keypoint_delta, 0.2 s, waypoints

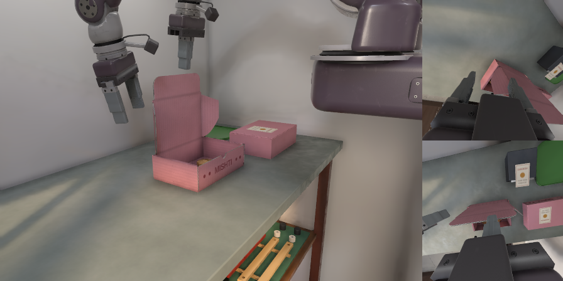R -73 32 858, -11 99 8, 57 0 82, 0. L -188 126 696, 15 97 20, 23 -23 94, 75. Base. Camera 318, 0 28 96, 100 1 0

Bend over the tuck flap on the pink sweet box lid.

R489502497500500499499500499 L504508506505497503507500503 B500500500
